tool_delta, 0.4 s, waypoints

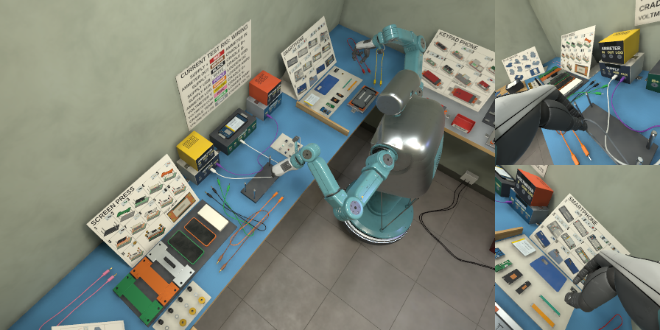R 591 1253 1456, -2 100 -3, -83 0 56, 11, tips 15 28 124, 15 65 125, 6 44 75. L 116 1314 785, -18 94 29, 84 0 54, 0, tips 15 -42 126, 17 -54 126, 7 -45 63. Base. Camera 1474, -1 85 53, 100 1 0

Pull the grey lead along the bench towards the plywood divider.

R500500500500500500501t500499500i499500500m500500500 L546444355498518507500t502477491i504524490m500500500 B500500500
